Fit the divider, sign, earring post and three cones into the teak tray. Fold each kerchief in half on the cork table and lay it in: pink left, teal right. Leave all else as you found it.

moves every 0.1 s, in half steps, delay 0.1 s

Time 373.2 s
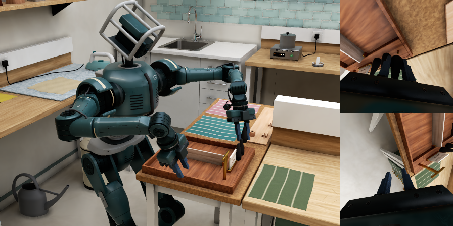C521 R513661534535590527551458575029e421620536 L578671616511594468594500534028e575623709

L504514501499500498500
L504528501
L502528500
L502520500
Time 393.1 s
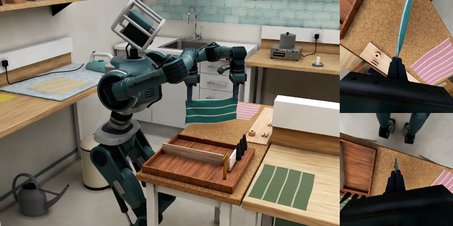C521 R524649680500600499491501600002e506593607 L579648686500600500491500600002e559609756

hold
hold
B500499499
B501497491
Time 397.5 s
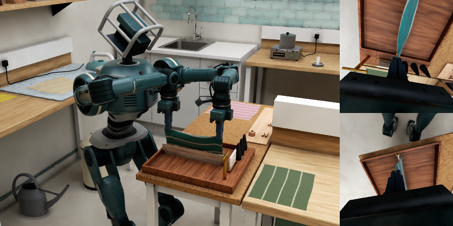C521 R498658610500600500542500591002e441601562 L547658586500600500542500591002e564613658

R476558451 L478558452
R479564456e464532479 L479564456
R481566459e465532482 L479566458
R481562459e467532484 L480564461
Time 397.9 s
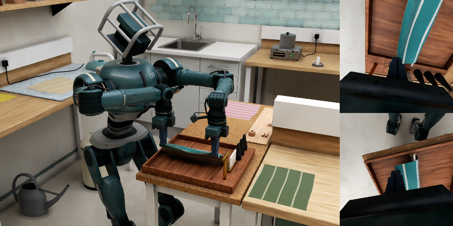C521 R494672600500600500542501591002e433609557 L543671576500600501542499591002e557620649

R480554461 L480554461
R480544461 L480546461
R482534461 L482534461
R484524463 L484524463
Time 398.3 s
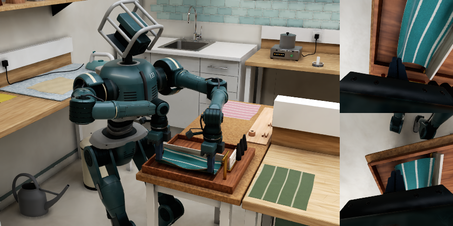C521 R489682591500600500542501591002e425614554 L539682568500600501542500591002e549625642

R488516473 L486514472
R492510482 L491510484
L497504493
R499500498
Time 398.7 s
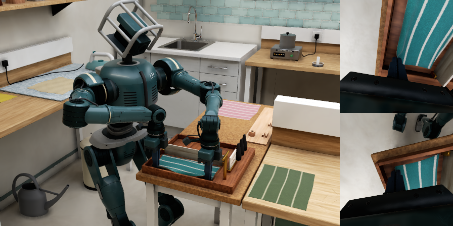C521 R487684587500600499542501591002e422616554 L537684564500600500542500591002e543627638

hold
R500500500
hold
R500500500502500500500
hold
L502498500
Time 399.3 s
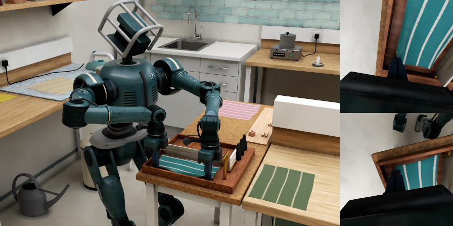C521 R487684587500600500542500591002e422616554 L537684563500600500542500591002e543627638

hold
L500500500
hold
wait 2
R500500500500500500520 L500500500500500500520
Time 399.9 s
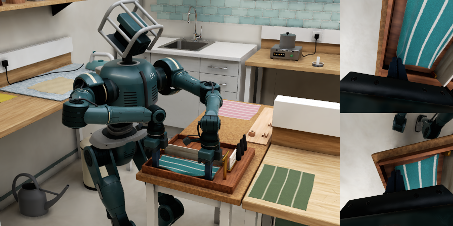C521 R487684587500600500542500591002e422616554 L537684564500600500542500591002e543626638

hold
hold
hold
hold
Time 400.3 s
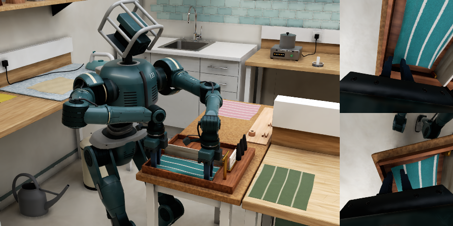C521 R487684587500600500542500591022e422616554 L537684564500600500542500591022e543626638

hold
R500496500 L500496500
R500486500 L500486500
R500466500 L500466500
R500444500 L500442500
R506430508500504500500 L501430502500504500500
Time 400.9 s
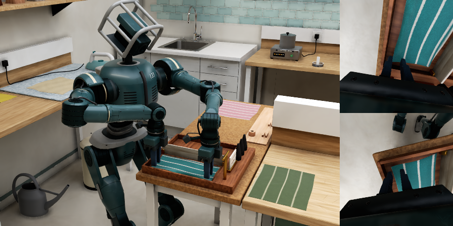C521 R487679587500600500542500591022e421613554 L537679563500600500542500591022e543623638

R517428516500508500500e516458510 L506428508500508500500
R532440532500514500503 L513440513500514500503
R549460546500522500500 L520460521500522500500
R559476557500526500503 L523478524500526500500
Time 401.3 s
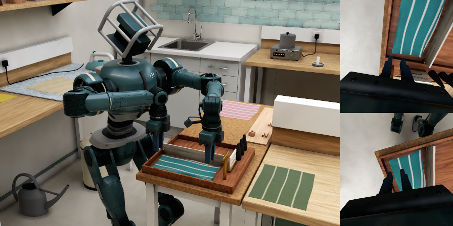C521 R492665592500600500550500587025e429605557 L539665566500600500550500587025e546616641

R564484562498528500500 L525484526500528500500
R563486564498530500500e582476536 L524484528500530500505
R565486566500530500500e582476544 L524484528502530500500
R565486564500530500504 L525486526502530500500
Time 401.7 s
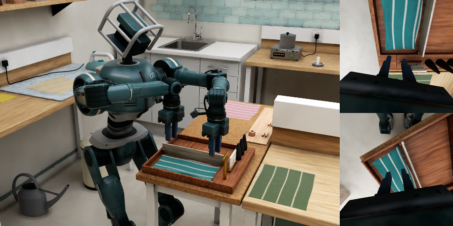C521 R506661605500600500567501574028e447601564 L544661571500600500567500574030e553615646

R565486564500530498500 L525488526500530500500
R565486564500530498500 L524486528500530500504
R563486566500530498500 L524484528500528500500
R563486564500530498505 L525486526500528500500
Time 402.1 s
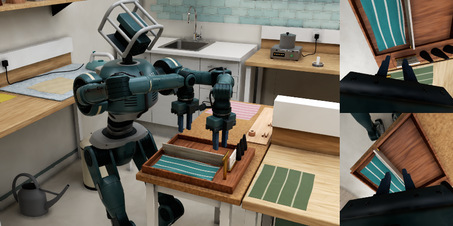C521 R520658619500600500582500557032e462598576 L549658577500600500582500557034e558613652

R560486559500528500500 L523486524500528502500
R548488548500522500500 L518488521500524502503
R535492535500514498500e528492539 L513492515500516500500
R518496519500508498500 L506496508502508499500
